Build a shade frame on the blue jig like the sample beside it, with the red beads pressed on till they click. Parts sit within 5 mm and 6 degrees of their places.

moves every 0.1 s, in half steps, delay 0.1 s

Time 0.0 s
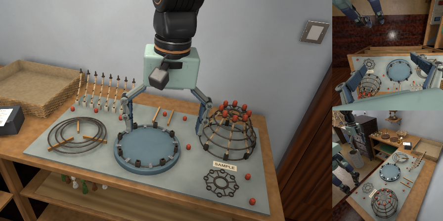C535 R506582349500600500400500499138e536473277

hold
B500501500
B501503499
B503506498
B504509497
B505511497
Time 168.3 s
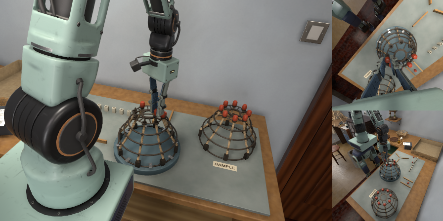C535 R502611410500600499428500569016e480477354

hold
hold
hold
R500506500
R500512500
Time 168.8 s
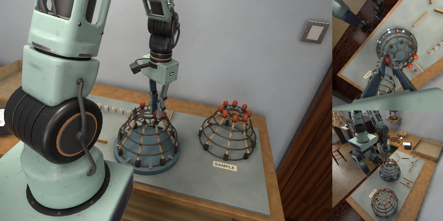C535 R502612410500600499428500569016e481477355

R500516500
R500514500
R498516498
R498518500
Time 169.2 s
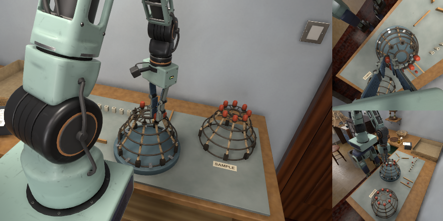C535 R502615409500600499428500569016e482478357

R498518500
R498518500
R500520498
R501524496
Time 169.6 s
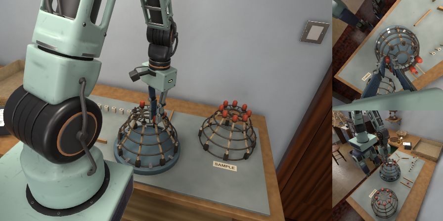C535 R501618410500600500428500569016e483479359

R501524496498502500500
hold
hold
hold
R501506496
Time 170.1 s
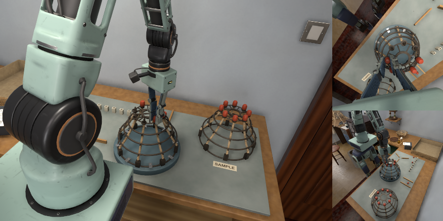C535 R501619410500600500429500570016e483480360

R501496496498500500512
R499494496
hold
hold
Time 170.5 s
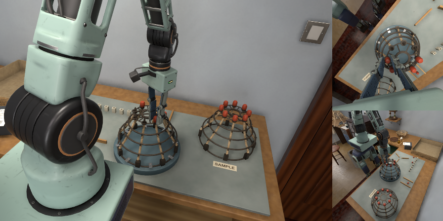C535 R501618409500600499429500570029e482479359

R502498500
R502486500
R500472502
R495464505
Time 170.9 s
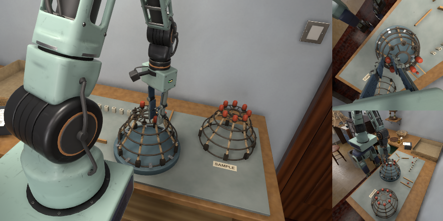C535 R502617409500600499428501570029e482479358

R487462510
R461470527
R433482545
R411498562
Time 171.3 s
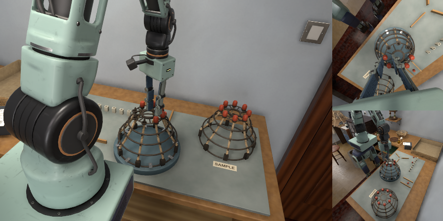C535 R495609413500600500429500570029e477476355

R402508569e486516546
R398516571
R396522572
R396528570
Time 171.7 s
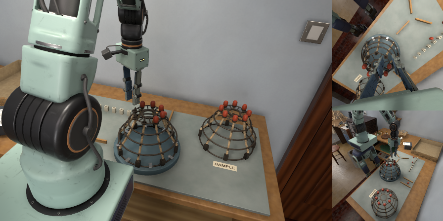C535 R474611429501600499429501570029e472481368

R400530569
R400534571
R402538569
R400542569
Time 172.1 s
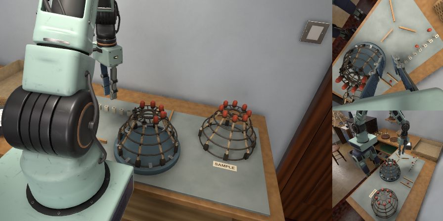C535 R452618444501600499429502570029e463491382

R400544569
R406546566
R406550566
R408554566e452584552
